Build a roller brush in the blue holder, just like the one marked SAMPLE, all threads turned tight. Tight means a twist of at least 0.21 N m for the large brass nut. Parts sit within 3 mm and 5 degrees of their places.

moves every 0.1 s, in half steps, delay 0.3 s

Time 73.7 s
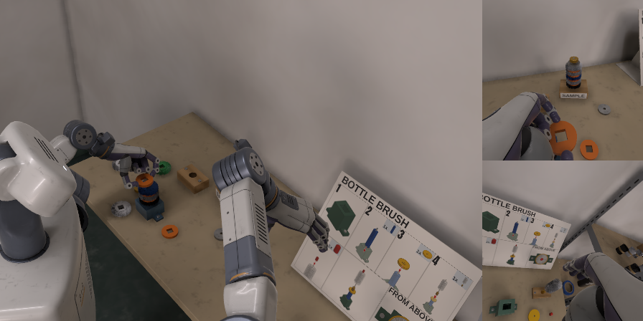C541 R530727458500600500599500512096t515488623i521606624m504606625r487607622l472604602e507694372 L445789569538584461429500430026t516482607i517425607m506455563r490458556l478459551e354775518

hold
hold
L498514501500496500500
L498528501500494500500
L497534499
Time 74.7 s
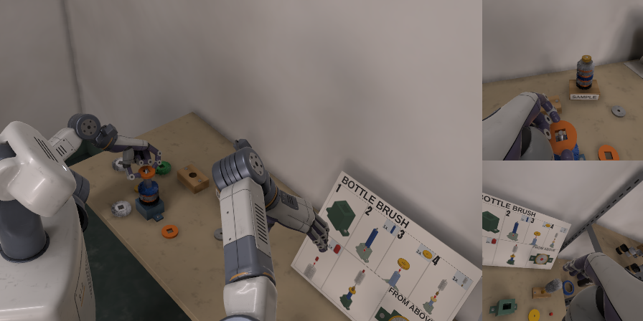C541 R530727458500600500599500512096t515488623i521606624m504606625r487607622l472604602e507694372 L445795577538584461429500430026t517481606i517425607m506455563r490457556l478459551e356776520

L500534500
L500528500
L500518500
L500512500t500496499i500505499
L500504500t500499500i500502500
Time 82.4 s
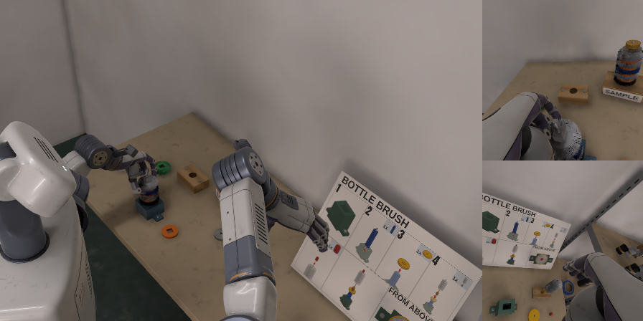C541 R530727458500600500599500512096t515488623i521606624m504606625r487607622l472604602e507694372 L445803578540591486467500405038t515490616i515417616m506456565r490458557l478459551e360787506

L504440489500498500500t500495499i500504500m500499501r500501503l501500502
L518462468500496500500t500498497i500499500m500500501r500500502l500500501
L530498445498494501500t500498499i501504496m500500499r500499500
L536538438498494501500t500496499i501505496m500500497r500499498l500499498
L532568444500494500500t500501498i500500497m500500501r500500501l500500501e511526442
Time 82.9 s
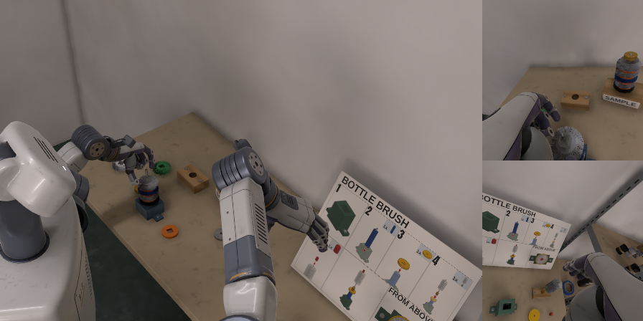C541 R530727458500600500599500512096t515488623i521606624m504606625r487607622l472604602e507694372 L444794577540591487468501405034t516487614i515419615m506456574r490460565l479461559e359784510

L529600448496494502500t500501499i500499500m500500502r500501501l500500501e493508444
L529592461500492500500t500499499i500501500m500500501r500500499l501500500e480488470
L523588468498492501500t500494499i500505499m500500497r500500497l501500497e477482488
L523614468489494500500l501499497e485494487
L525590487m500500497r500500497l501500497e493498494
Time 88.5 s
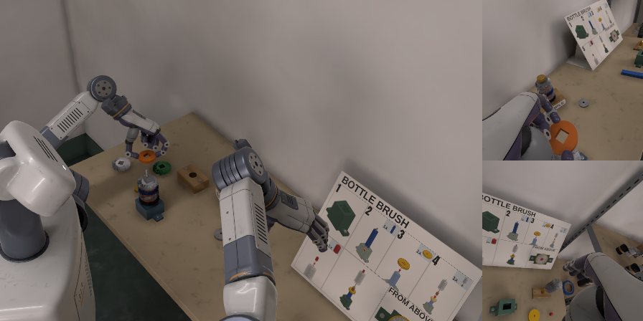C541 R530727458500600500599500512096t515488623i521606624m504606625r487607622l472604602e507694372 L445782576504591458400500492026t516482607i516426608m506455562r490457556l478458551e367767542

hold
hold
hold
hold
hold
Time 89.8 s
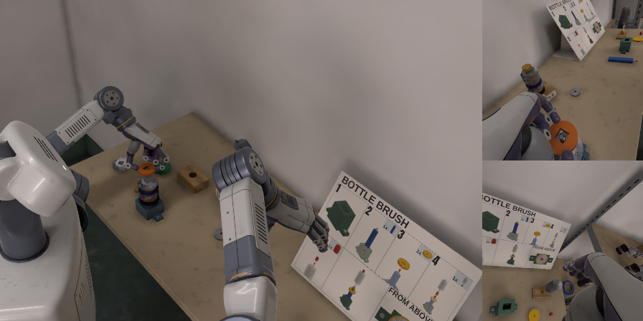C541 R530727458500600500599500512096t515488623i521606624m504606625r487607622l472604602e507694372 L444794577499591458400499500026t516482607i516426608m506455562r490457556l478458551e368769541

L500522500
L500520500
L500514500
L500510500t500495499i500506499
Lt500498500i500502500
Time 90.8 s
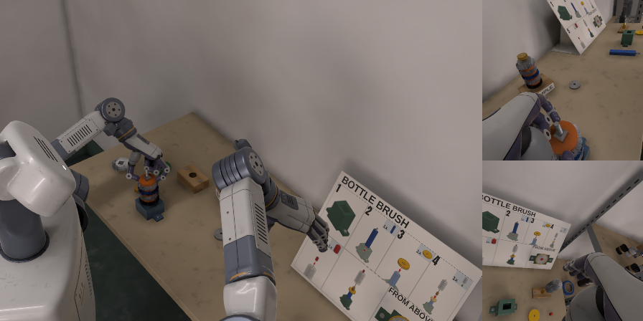C541 R530727458500600500599500512096t515488623i521606624m504606625r487607622l472604602e507694372 L444802577499591458400499500029t516483607i516424608m506455562r490457556l478458551e368772539

hold
L498500501t500501501
L499488503e496490506
L496474511t500500499i499500501m500501502r500501502l500501501
L485478531499496498500m500501506r500502504
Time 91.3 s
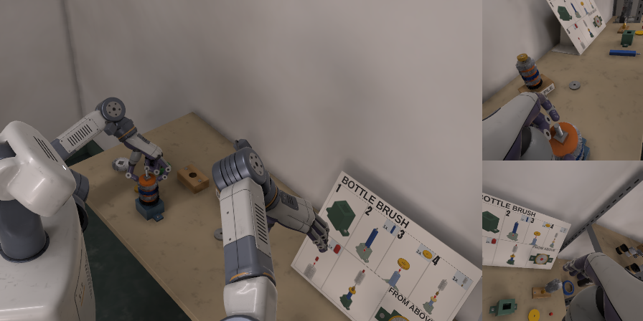C541 R530727458500600500599500512096t515488623i521606624m504606625r487607622l472604602e507694372 L444801577499591458400499500033t516486610i516421608m506455562r490457556l478458551e368771539

L468494551500490500500t499503503i499496506m500500507r500501503l501502505
L457514570500480500500t499503504m500500506r500501506l500501504
L450528579500470500500m500500506r500501505l500501503
L447536583500466500500i500500501r500500504l500500502
L447538583502466499500m500500503r500500502
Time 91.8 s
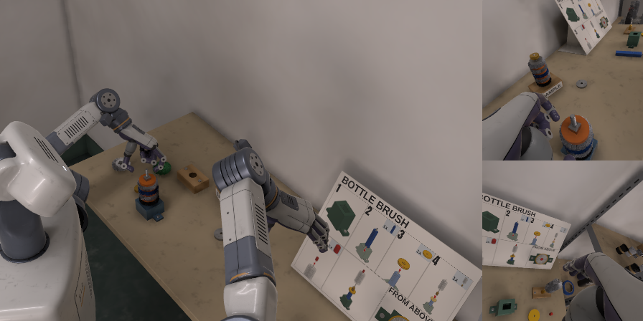C541 R530727458500600500599500512096t515488623i521606624m504606625r487607622l472604602e507694372 L439799587503591458400500493037t515489612i515417613m506456569r490459560l478460555e369768542

L449542582502466499500r500500502l501500502
L448544580501466502500m500500501
L448546580501464502500l500500502
L450546579503464501500r500500501
L454546573503466501500l500500501
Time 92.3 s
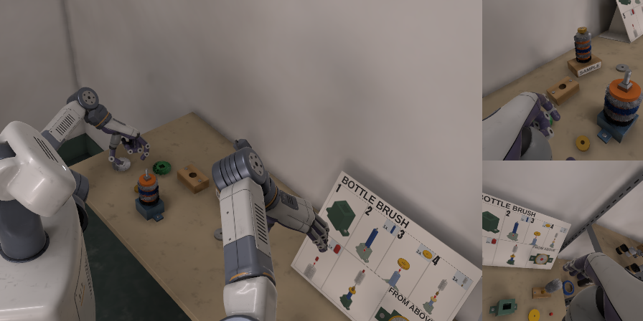C541 R530727458500600500599500512096t515488623i521606624m504606625r487607622l472604602e507694372 L425809609516590460407500463037t515489613i515417614m506456574r490459565l479461558e371769544

L460542568503468501500
L470538551503476501500
L481532535503486501500
L490518517501494502500
hold
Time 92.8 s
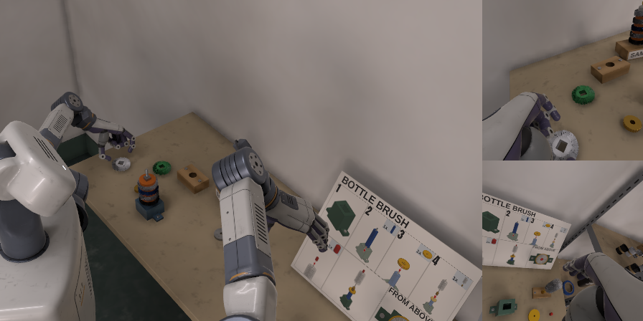C541 R530727458500600500599500512096t515488623i521606624m504606625r487607622l472604602e507694372 L415820627527590466422500438037t515489613i515417614m506456574r490459566l478461559e378766550

hold
L500502500
hold
hold
hold
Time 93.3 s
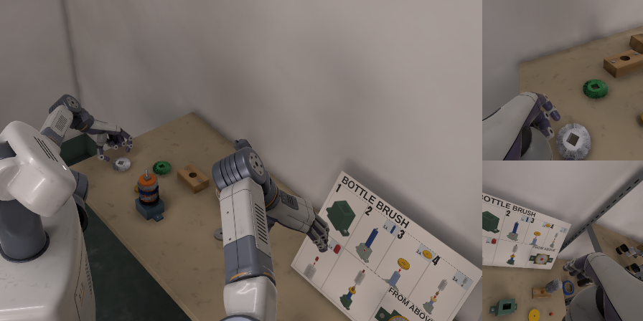C541 R530727458500600500599500512096t515488623i521606624m504606625r487607622l472604602e507694372 L413822629527591467423500436037t515489613i515417614m506456574r490459566l478461559e381766552

hold
L506510493
L512520488
L512526488
L509526491
L506524493
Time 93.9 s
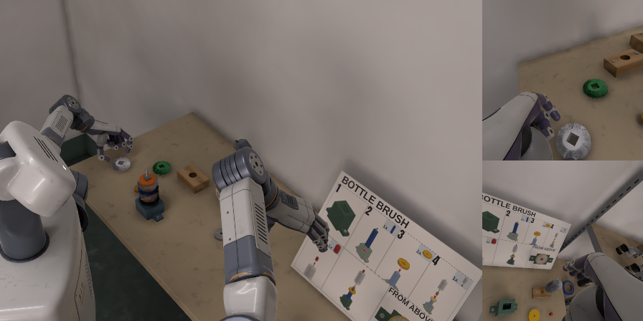C541 R530727458500600500599500512096t515488623i521606624m504606625r487607622l472604602e507694372 L414824628527591467423500436037t515489613i515417614m506456574r490459566l478461559e380767551

L503516497t501496495i501506493
L500508500t502488493i502512493
L500504500t502488494i502511495
Lt499500502i500500502
Lt498499503i500503502m500500498r500500498l500500499
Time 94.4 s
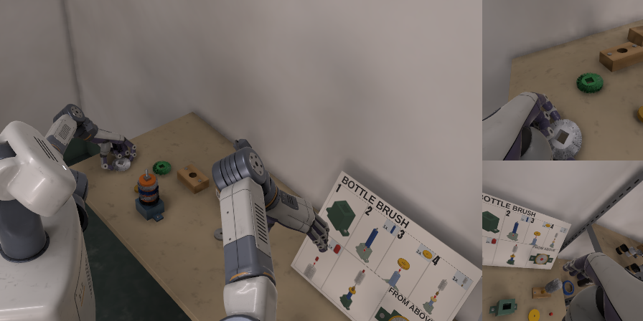C541 R530727458500600500599500512096t515488623i521606624m504606625r487607622l472604602e507694372 L416829626527591467423500436036t515488612i515419613m506456574r490459566l478461559e382769550

Lt499496502i501507500m500500497r500500497l501500497
Lt500494500m500500497
L498500501t500493499m500500497r500500497
L500488500i500506498m500500497r500500497l501500498
L504472494m500500497l500500498e474496490
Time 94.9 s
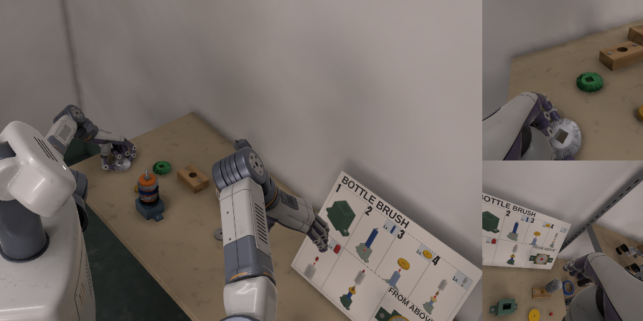C541 R530727458500600500599500512096t515488623i521606624m504606625r487607622l472604602e507694372 L416830626527591467423500436032t515486611i516421611m506456572r490459564l479461557e382770550

L513454479502510499500t501494499m500500497r500500497l500500498
L521442460500520500500m500500497l500500498
L534430443499526498500m500500497r500500497l500499498
L542426433499530498500
L544426428500532500500m500500497r499499498l500499498
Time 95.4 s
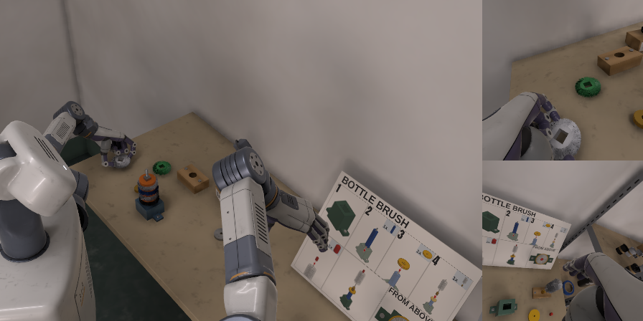C541 R530727458500600500599500512096t515488623i521606624m504606625r487607622l472604602e507694372 L418823623525591467420500440032t515486611i515421611m506456567r491460560l479460554e375769547

L544428423498532501500
L545430420497532499500
L547432420497532499500m500499499r500499499l500499499
L549434419497532499500e488490499
L549438419499532498500e493488503
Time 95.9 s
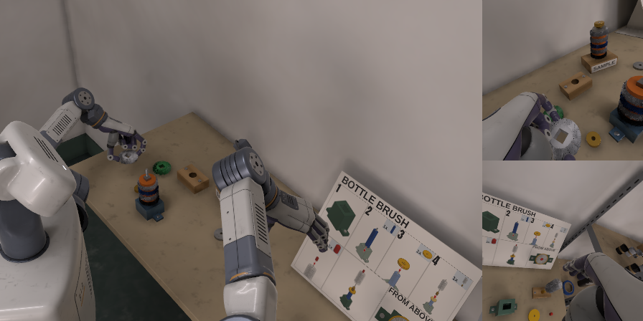C541 R530727458500600500599500512096t515488623i521606624m504606625r487607622l472604602e507694372 L428804605515591462407500463032t515486611i515421611m506456563r490459557l479459552e368768542

L548446421499532498500r500498499
L543460430498530501500
L535484445498522501500
L523504463497512499500
L512508482
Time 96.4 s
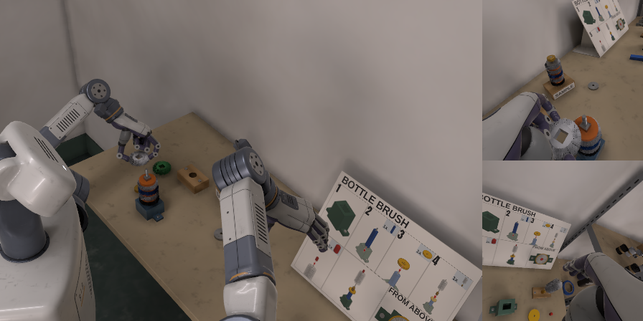C541 R530727458500600500599500512096t515488623i521606624m504606625r487607622l472604602e507694372 L440788584504591459400500491033t515486611i515421611m506455562r490457556l478458551e366766542

hold
hold
hold
L500512500
L501524502500502500500
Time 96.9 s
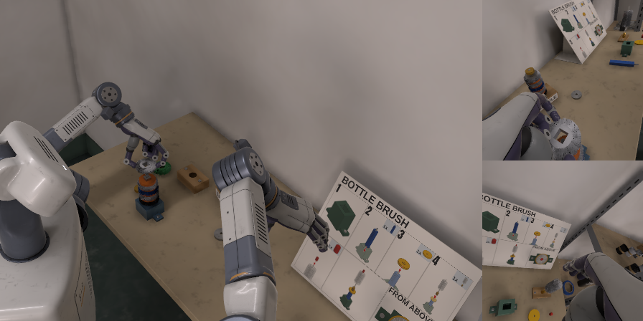C541 R530727458500600500599500512096t515488623i521606624m504606625r487607622l472604602e507694372 L444788577501591458400500499033t515486611i515421611m506455562r490457556l478458551e367767542

L499532503
L501534502
L500532500
L499526498
L499518498
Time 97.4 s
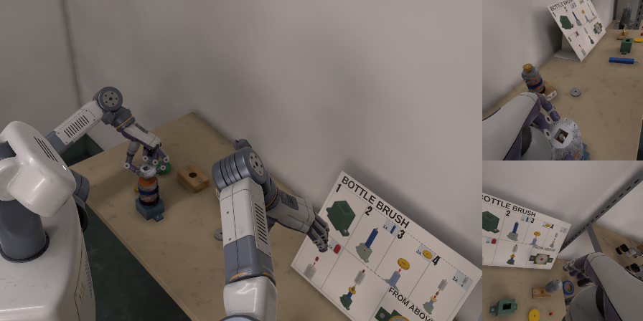C541 R530727458500600500599500512096t515488623i521606624m504606625r487607622l472604602e507694372 L444793577500590457400500500033t515486611i515421611m506455562r490457556l478458551e367768541

L500510500t500495499i500505499
Lt500498500i500502500
Lt500501502i500499502
Lt500503505i500497505
L500498500t499503505
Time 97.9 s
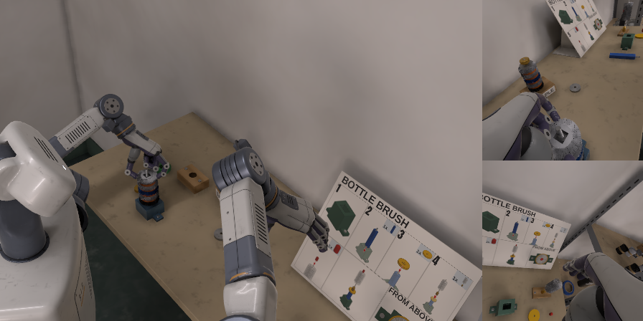C541 R530727458500600500599500512096t515488623i521606624m504606625r487607622l472604602e507694372 L444798577500591458400500500033t515486611i515421611m506455562r490457556l478458551e368770540

Lt500502503i500499503
Li500499502m500501504r500501502l500501501
L500498500t500501500i500499501m500502507r500502506l501502506
L500484504i500498500m500501509r500502504l500501504
L502468505t500498496i500503493m500500508r500502508l501501507
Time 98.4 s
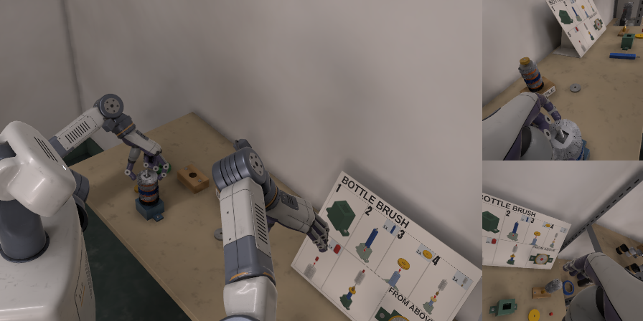C541 R530727458500600500599500512096t515488623i521606624m504606625r487607622l472604602e507694372 L444798577500591458400500500038t515489616i515418616m506456563r490457556l478458551e368770540

L521454497500494500500t500495492
L544452485500490500500t501495493i501504493e504488514
L569478473500482500500t501496495i501503497
L590510466500476500500t500499501i500503499
L597536463500474500500t500500499i500499500
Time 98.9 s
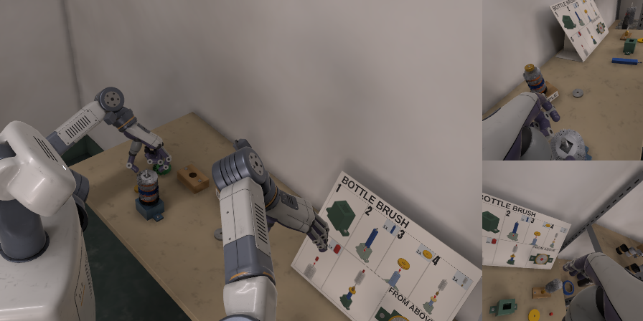C541 R530727458500600500599500512096t515488623i521606624m504606625r487607622l472604602e507694372 L447791577502591458400500497033t515486610i515420610m506457574r490460565l479461559e368769542

L594550465500474500500t500498499i500502499
L590558466501472497500t501495498i501504499m500500497r500500497l500500498
L586562466501472497500t501494499i501506499
L583568465502472499500t500501500i500499500m500500501r500500501l500500501
L579574467500472500500t500503500r500500502l500500502
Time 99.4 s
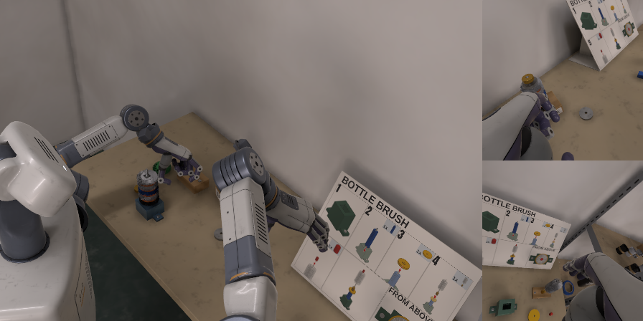C541 R530727458500600500599500512096t515488623i521606624m504606625r487607622l472604602e507694372 L472798567511591459404500474027t516482607i516424608m506456573r490460565l479461559e374772543

L570576471501472497500
L558574474501474497500
L540566478502480499500i500499500
L524552485500488500500
L510530493500494500500
